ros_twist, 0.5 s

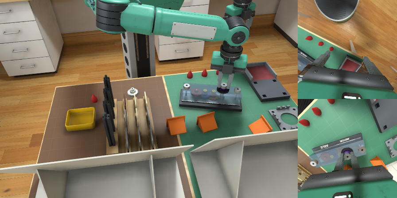R 642 23 92, 0 0 -100, 68 74 0, 21. L 451 218 153, 0 0 -100, 0 100 0, 110. Camera 1158 -494 673, -67 29 -68, 43 90 -5

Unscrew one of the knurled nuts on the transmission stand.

right_twist: {linear: {x: 0.000, y: 0.000, z: 0.000}, angular: {x: 0.00, y: 0.01, z: 2.10}}
right_gripper: {position: 0.000}
left_twist: {linear: {x: 0.000, y: 0.000, z: 0.000}, angular: {x: 0.00, y: 0.00, z: 0.00}}
left_gripper: {position: 0.110}
